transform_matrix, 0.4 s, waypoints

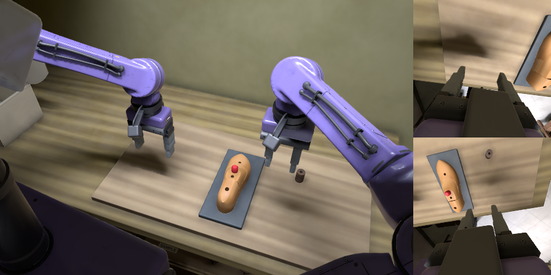R 469 -244 200, 0 0 -100, 9 -100 0, 42. L 449 69 132, 1 0 -100, 7 -100 0, 76. Base. Camera -47 -323 755, 65 32 -69, 43 -90 -1
right matrix: 0.996 0.086 0.000 0.469 0.086 -0.996 -0.002 -0.244 0.000 0.002 -1.000 0.200; gripper: 0.042
left matrix: 0.998 0.066 0.006 0.449 0.066 -0.998 0.000 0.069 0.006 0.001 -1.000 0.132; gripper: 0.076
base: 0.000 0.000 0.000

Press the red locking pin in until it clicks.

done
